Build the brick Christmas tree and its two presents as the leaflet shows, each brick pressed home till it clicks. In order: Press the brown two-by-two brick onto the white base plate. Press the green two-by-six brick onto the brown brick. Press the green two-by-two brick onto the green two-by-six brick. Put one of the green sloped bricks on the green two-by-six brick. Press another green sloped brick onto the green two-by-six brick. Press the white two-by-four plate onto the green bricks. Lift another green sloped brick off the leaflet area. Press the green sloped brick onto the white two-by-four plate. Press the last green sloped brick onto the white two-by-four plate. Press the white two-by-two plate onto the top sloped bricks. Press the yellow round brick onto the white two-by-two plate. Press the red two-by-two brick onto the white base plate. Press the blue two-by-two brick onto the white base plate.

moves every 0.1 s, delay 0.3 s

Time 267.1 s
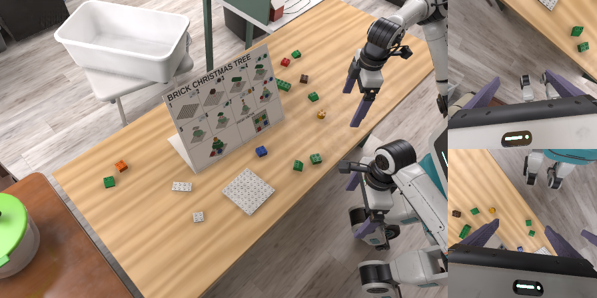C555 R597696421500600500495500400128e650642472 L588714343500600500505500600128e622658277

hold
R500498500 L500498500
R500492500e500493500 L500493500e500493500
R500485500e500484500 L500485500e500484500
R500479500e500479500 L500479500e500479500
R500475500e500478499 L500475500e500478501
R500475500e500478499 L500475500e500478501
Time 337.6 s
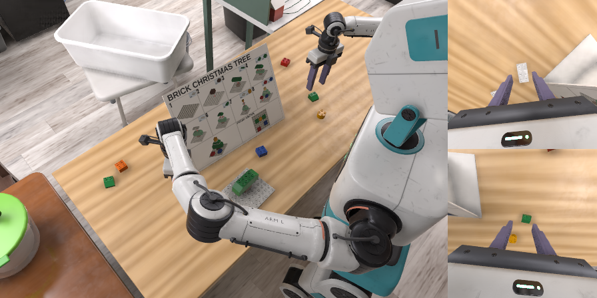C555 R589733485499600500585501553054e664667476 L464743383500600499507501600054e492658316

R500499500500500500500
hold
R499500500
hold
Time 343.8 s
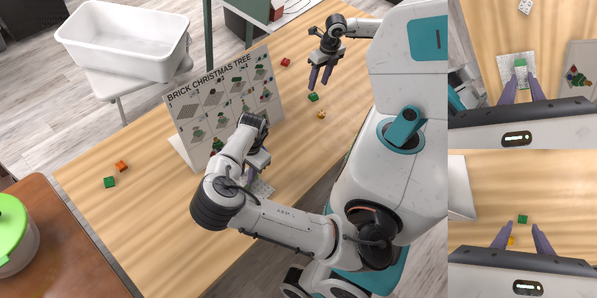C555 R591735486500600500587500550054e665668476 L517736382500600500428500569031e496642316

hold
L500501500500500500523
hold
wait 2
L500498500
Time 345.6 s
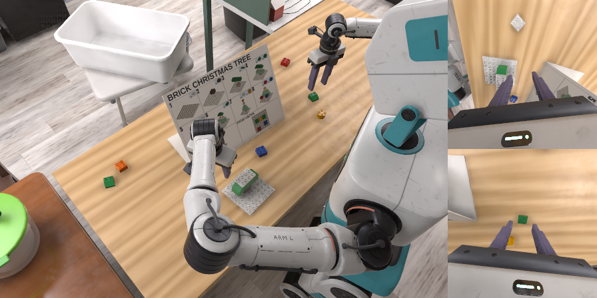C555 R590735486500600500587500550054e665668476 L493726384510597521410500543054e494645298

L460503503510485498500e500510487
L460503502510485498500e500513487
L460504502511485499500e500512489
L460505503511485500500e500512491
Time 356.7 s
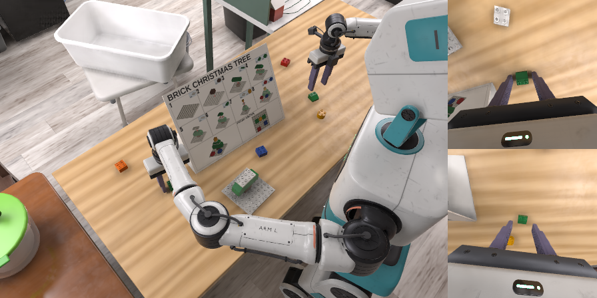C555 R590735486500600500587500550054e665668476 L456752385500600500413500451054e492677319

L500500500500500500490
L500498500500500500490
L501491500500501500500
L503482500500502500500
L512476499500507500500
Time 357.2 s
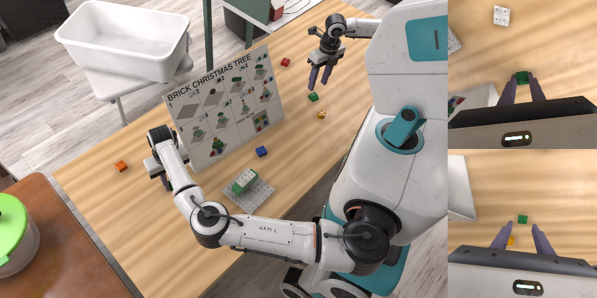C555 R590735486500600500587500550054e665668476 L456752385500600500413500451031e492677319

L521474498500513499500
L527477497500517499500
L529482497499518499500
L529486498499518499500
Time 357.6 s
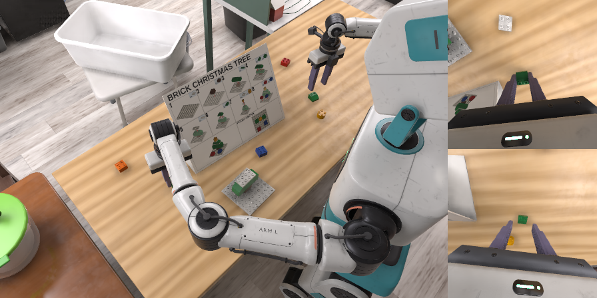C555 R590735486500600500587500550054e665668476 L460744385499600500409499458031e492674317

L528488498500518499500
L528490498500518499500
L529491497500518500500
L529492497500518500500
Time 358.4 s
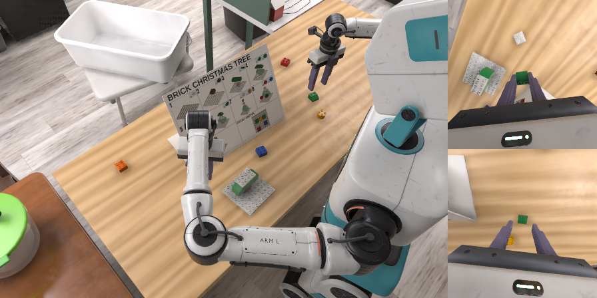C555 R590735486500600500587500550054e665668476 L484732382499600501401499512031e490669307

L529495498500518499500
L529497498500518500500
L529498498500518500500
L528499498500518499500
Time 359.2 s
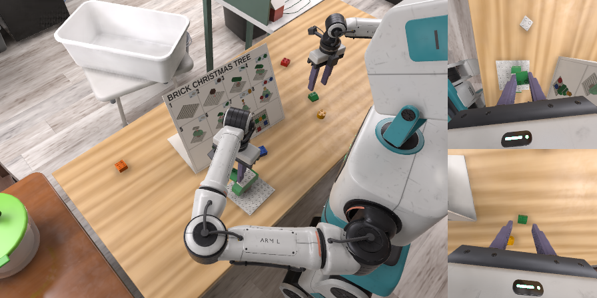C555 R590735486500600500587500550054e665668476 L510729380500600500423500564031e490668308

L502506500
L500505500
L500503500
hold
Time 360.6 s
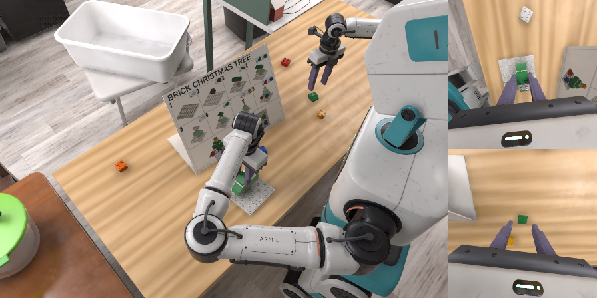C555 R590735486500600500587500550054e665668476 L514732380500600500428500569031e490670308

L500505500
L500508500
L500511500
L500512500
L500509500
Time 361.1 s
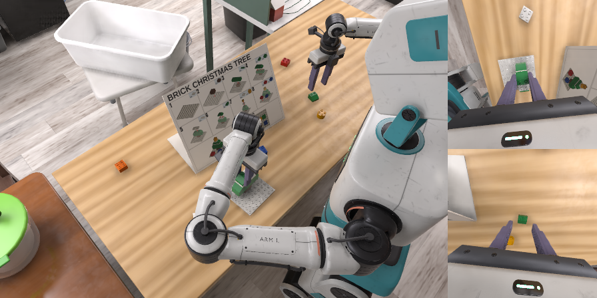C555 R591735486500600500587500550054e665668476 L514733380500600500428500569031e490670308

L500506500
L500505500
hold
hold
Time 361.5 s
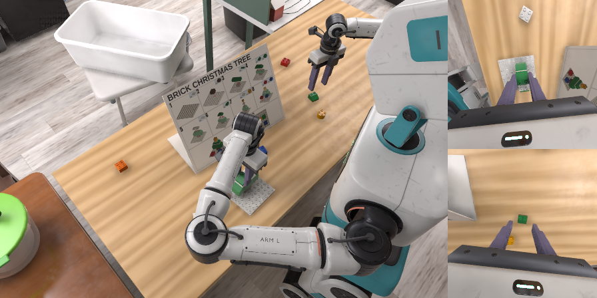C555 R591735486500600500587500550054e665668476 L514733380500600500428500569031e490671308

hold
L500502500
L500499500
L501498500
hold
L501500500
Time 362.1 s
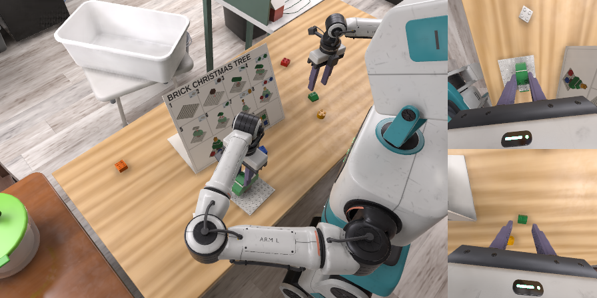C555 R590735486500600500587500550054e665668476 L514733380500600500428500569031e490671308

L500502500
L500503500
L500503500
L500505500
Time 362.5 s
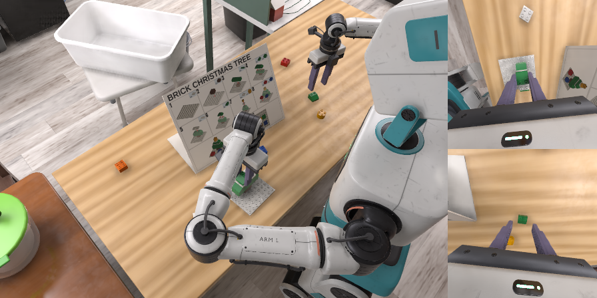C555 R590735486500600500587500550054e665668476 L514733380500600500428500569031e490670308

L500507500
L500509500
L500510500
L500505500
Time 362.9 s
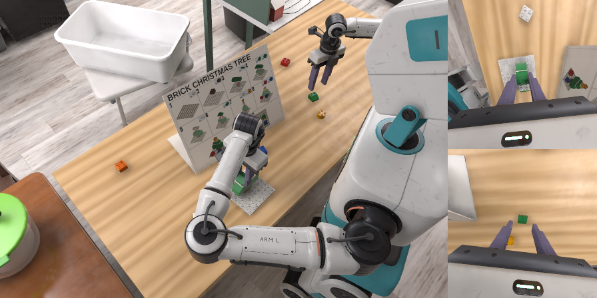C555 R590735486500600500587500550054e665668476 L514734380500600500428500569031e490671308

L500502500
L500501500
hold
hold
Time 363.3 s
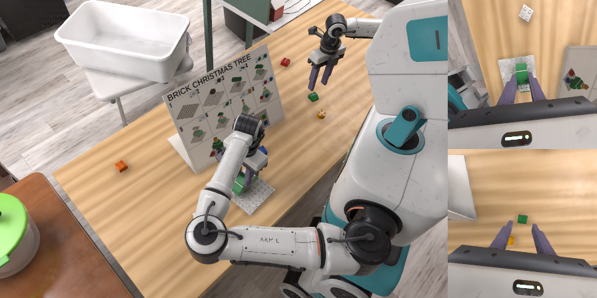C555 R591735486500600500587500550054e665668476 L514734380500600500428500569031e490671308

L500501500500500500523
hold
hold
hold
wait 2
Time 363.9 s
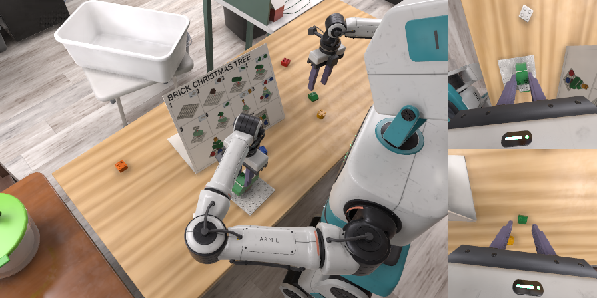C555 R590735486500600500587500550054e665668476 L514734380500600500428499569031e490671308

R500504500 L500495500
R500510500 L500486500
R500515500 L499475498
R500518500 L498464494
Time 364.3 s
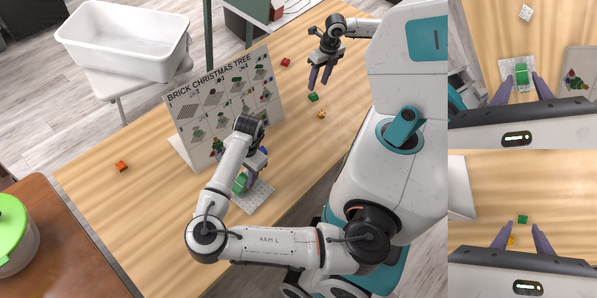C555 R590735486500600500587500550054e665668476 L514734380500600500428500569054e490671308

R501515500 L496464483
L492474468
L488485457499500499500
L486494452
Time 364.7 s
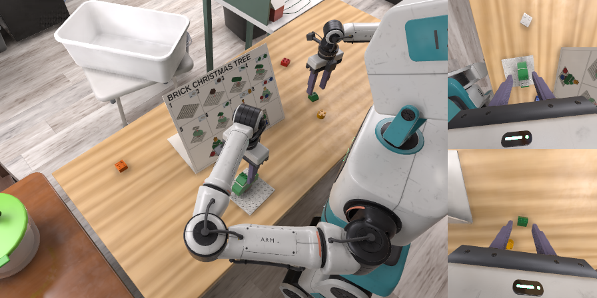C555 R590742486500600500587500550054e665668476 L513722378499600501428499569054e490666308

L486501452e509502447
L487505451e514501446
L487507451
L487509452
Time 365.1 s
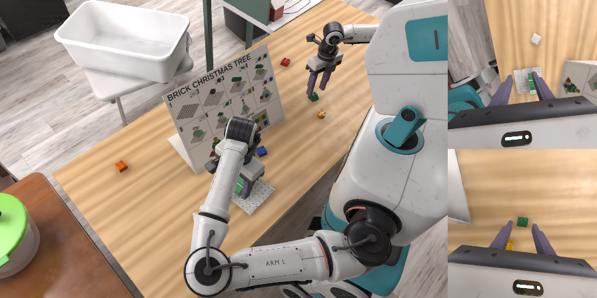C555 R590743486500600500587500550054e665668476 L508716359500600501428500569054e491664290

L487511453
L487513453
L487514455
L488516457
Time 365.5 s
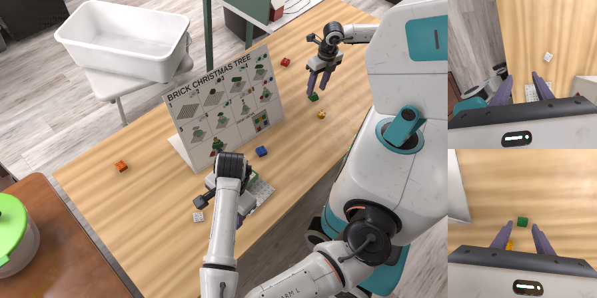C555 R591743486500600500587500550054e665668476 L502720338500600500428500569054e499666267

L491517465
L494515477
L496510488
L498505495
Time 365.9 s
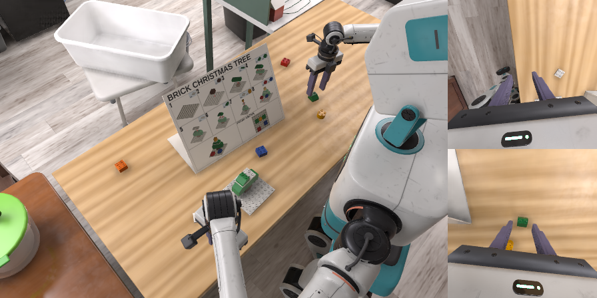C555 R590743486500600500587500550054e665668476 L497726319500600500428500569054e513668248

hold
hold
hold
hold
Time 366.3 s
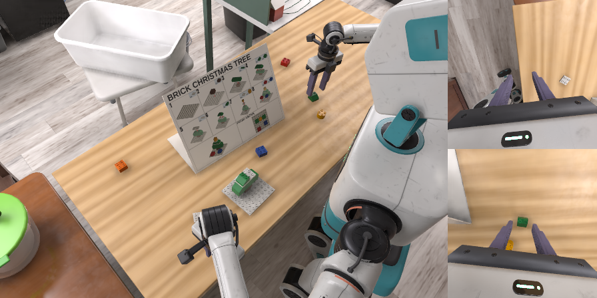C555 R591743486500600500587500550054e665668476 L496730314500600500428500569054e518668243

R499507500
R499514500
R500518500
R500517500
R499513500
R500509500
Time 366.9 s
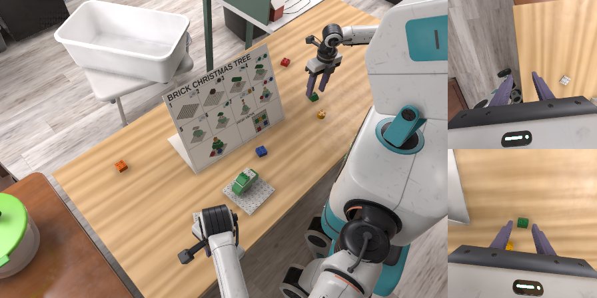C555 R590746486500600500587500550054e664668476 L496730314500600500428500569054e518668243

hold
R500501500
hold
hold
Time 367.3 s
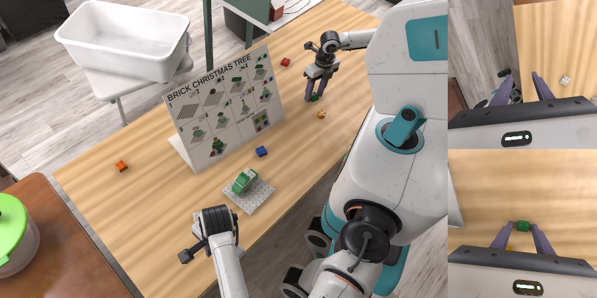C555 R590752486500600500587500550054e663669476 L496730314500600500428500569054e518668243

R500500500500500500460
R500500500500500500460
R500500500500500500460
hold
R500500500500500500461
hold
R500495500
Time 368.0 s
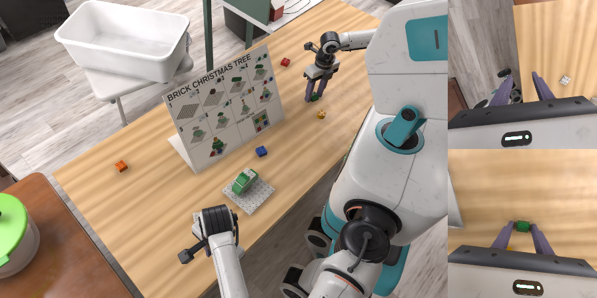C555 R590752486500600500587500550031e663669476 L496730314500600500428500569054e518668243

R500485500
R496477493500497500500
R487472482500491500500
R480474472500485499500
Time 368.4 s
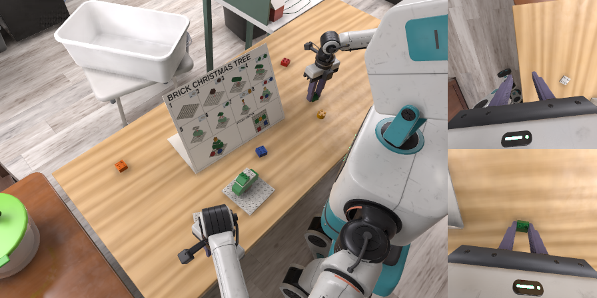C555 R590751486500600500587500550031e663669476 L496730314500600500428500569054e518668243

R476480467500482499500e476489510 Le500501500
R476486465499482500500e473487509
R476488465499482500500
R476490465499481500500
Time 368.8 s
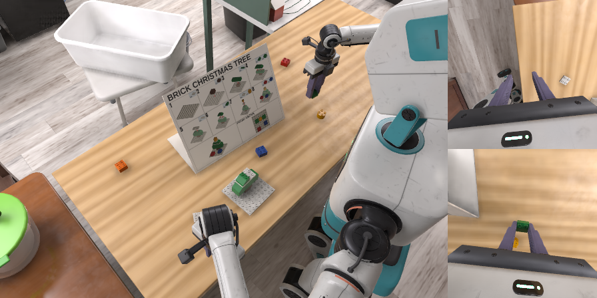C555 R585740479500600501580500560031e660667478 L496730314500600500428500569054e518668243

R475492465500481500500
R475493465500482501500
R476494465499482501500e463487502
R476494465499481500500
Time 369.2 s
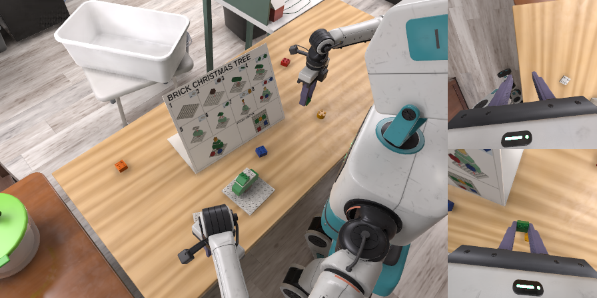C555 R575735464501600500560499580031e647662482 L496730314500600500428500569054e518669243

R475494465499481500500
R475495465499482500500
R475496465499482501500
R475496464499482501500e459491490
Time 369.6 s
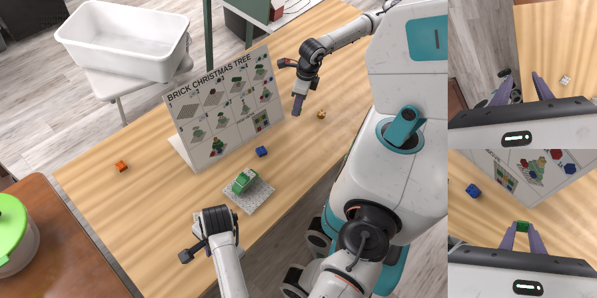C555 R564732449500600501535499594031e630656483 L496730314500600500428500569054e518669243

R475496465500481501500
R476497466500481500500
R476498465499482500500
R476498465499482501500
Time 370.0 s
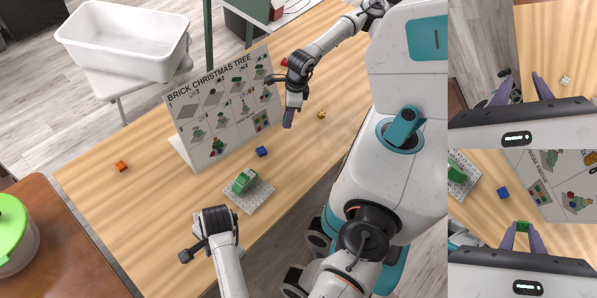C555 R553730433500600500508500600031e611653480 L496730314500600500428500569054e518669243

R475498465500481501500
R475498465500481501500
R476499465499482500500e467498475
R476500465499482500500
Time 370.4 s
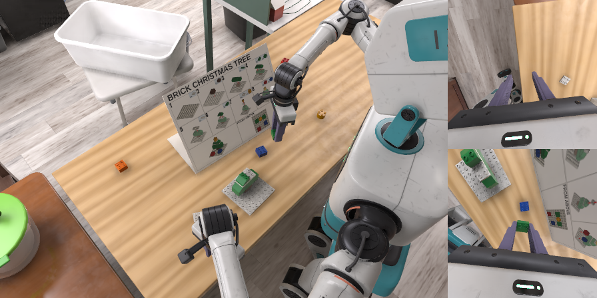C555 R543729418501600500480500598031e593651473 L496730314500600500428500569054e518669243

R475500465500482501500
R476501466500482501500
R477502467500482501500
R480505472499485501500
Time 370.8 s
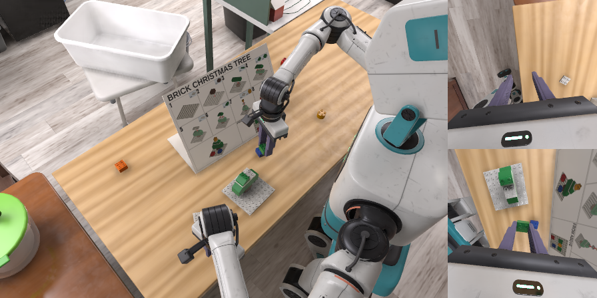C555 R532728403501600500453501588031e578651461 L496730314500600500428500569054e518669243

R485507480499490501500
R492507489500494501500
R497506496
R499505500
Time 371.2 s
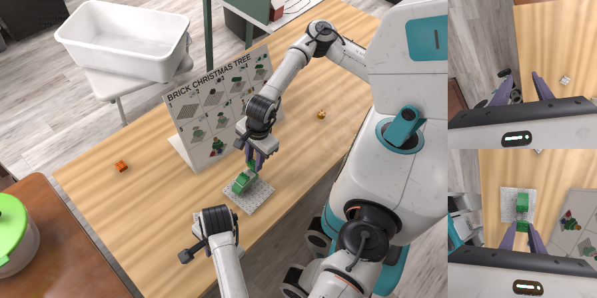C555 R522729389501600500432500573031e566653449 L496730314500600500428500569054e518669243

R500504500
hold
hold
R500500500
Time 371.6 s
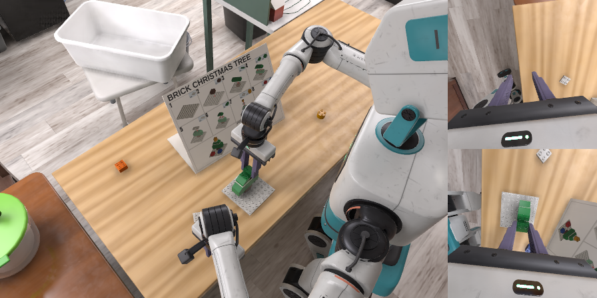C555 R520732386500600500428500569031e564655446 L496730314500600500428500569054e518669243

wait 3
R499500498
R498500496
R499501497
R500502499
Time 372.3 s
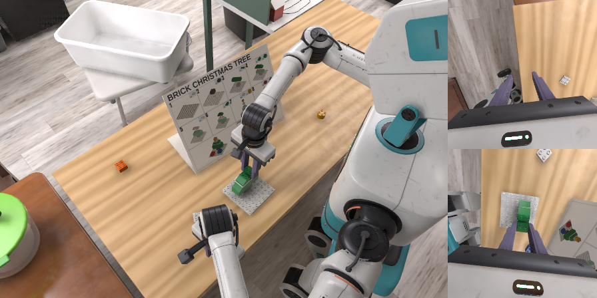C555 R520733386500600500428500570031e564655445 L496730314500600500428500569054e518669243

R500503500
R500503500
R500504500
R500507500
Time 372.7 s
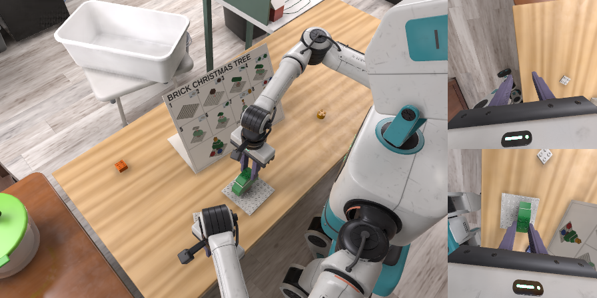C555 R519733385500600500428500570031e564655445 L496730314500600500428500569054e518669243

R500509500
R500510500
R500505500
R500502500
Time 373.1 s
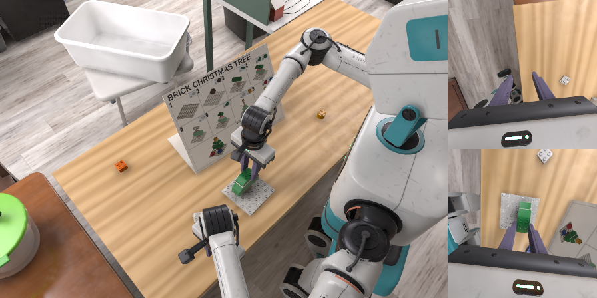C555 R519734385500600501428499570031e564656445 L496730314500600500428500569054e518669243

R500501500
hold
hold
R500501500500500500523
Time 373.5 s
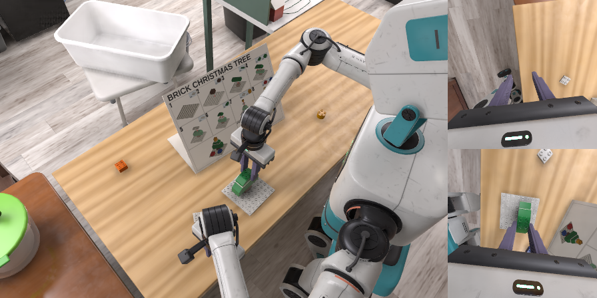C555 R519734385500600500428500570031e564656445 L496730314500600500428500569054e518669243

hold
hold
hold
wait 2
R500494500 L499498503500502500500
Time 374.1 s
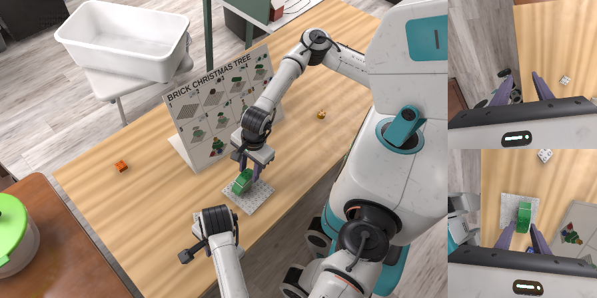C555 R519734385500600500428500570053e564656445 L496730314500600500428500569054e518669243

R500484500 L496495510500505500500
R505475506e501493500 L492496520500508500500e482498516
R513469516e515482517 L487500530500513500500
R522472527499500500500e524479527 L484504537500516500500
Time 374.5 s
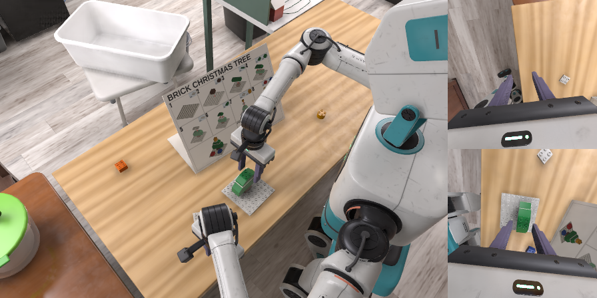C555 R519733385500600500428500570054e564656445 L495729315500600500429500571054e518669244

R530481535 L484509541500518500500
R535491540 L482512542500518501500
R536496542 L482514542501518501500
R537499542 L483516541501518501500
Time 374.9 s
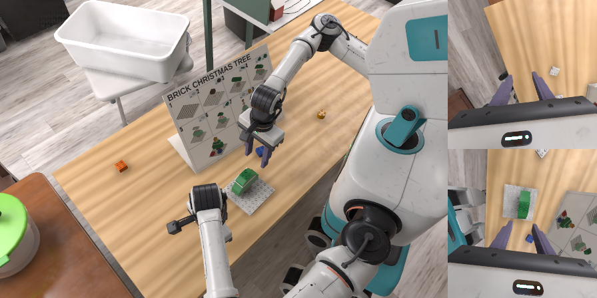C555 R526721393499600500428499570054e570649452 L490730329501600500445501584054e507669254

R537501542 L483518539501518500500
R537503542 L486518533500515500500
R537505542 L490517523500510501500
R537506542e555508521 L495513512501505501500
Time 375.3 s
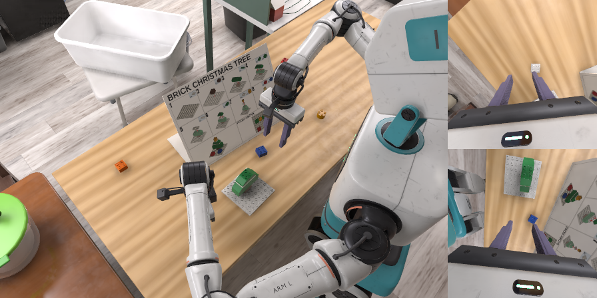C555 R542719411499600500428499570054e587649468 L482736347501600500470501595054e497672271

R537507542 L498506504
R536508542
R536509542
R535510541
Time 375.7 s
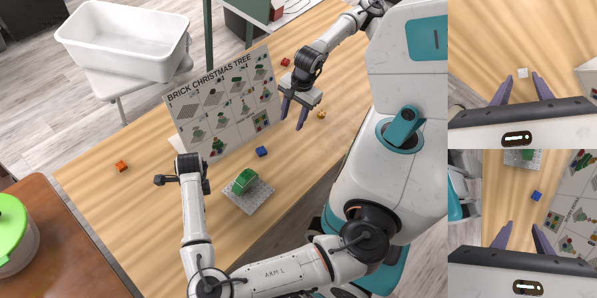C555 R558721429499600499428500569054e611652480 L478743356501600500483501599054e493675282

R534512539
R529513533
R520513523
R511510513
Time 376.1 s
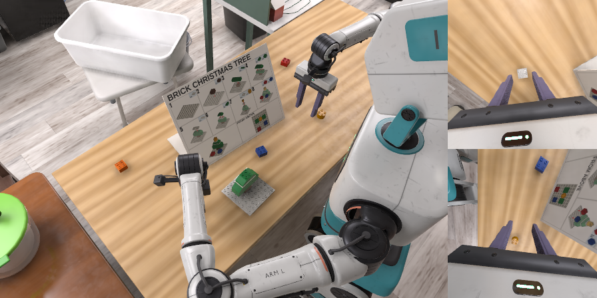C555 R573725447499600499428500569054e637660483 L478743356500600500483500598054e493675282

hold
R501501501
hold
hold
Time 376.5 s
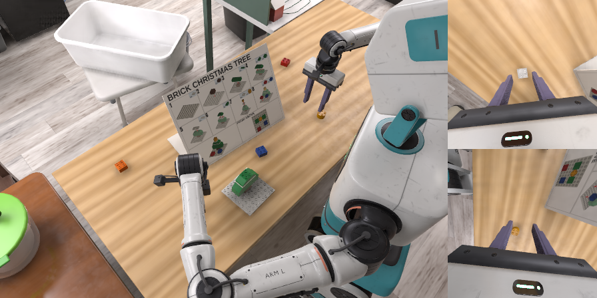C555 R581730456500600499428500569054e653665480 L478743356500600500483500598054e493675282

hold
L500507501
L500515501
L500519500
L500517500
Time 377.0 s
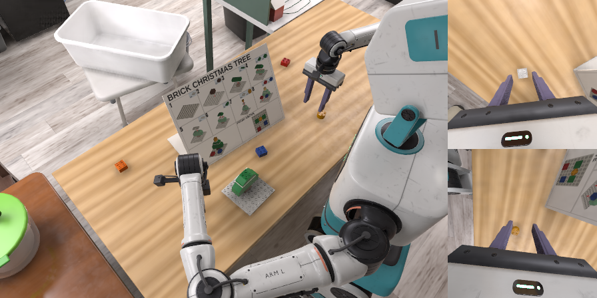C555 R581730456500600500428500570054e653665480 L478743356500600500483500598054e493675282

L500513500
L500509500
L500505500
hold
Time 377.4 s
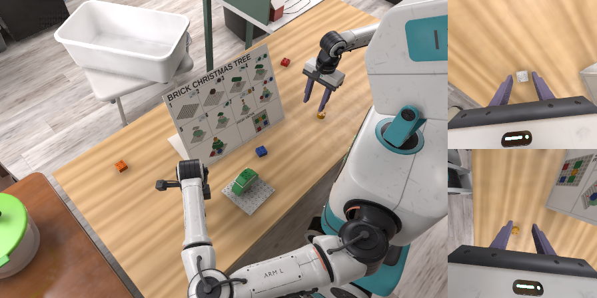C555 R581730456500600500428500570054e652665481 L479750356500600500483500598054e493678282

L500500500
hold
L500500500500500500460
L500500500500500500460
L500500500500500500460
hold
L500500500500500500460
